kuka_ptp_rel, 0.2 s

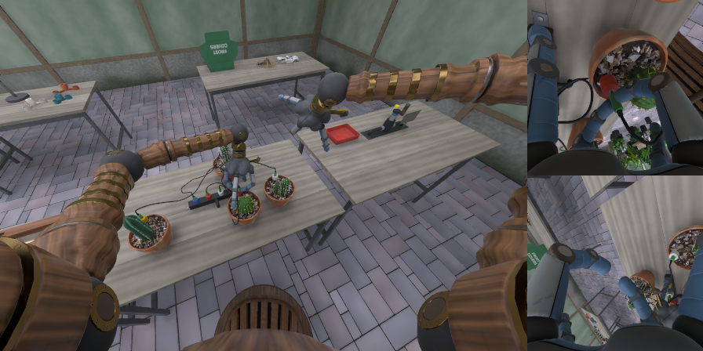R joints 47 108 -97 117 67 -60 -53, 769 -146 438, 59 9 -80, -59 73 -36, 25, tips 0 -22 163, 146 0 157, 0 22 163, -146 0 157. L joints 34 73 -97 89 92 -99 143, 599 134 168, -42 3 -91, -8 -100 0, 7, tips 0 12 162, 123 0 175, -2 -14 162, -115 0 177. Torso joints 447. Base. Camera 114 2 887, 63 2 -77, 3 -100 0

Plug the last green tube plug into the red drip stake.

R: GRIP(25.3)
L: PTP_REL {A1 -0.08, A2 -0.06, A3 -0.02, A4 -0.17, A5 -0.06, A6 0.04, A7 -0.09}
L: GRIP(0.0)
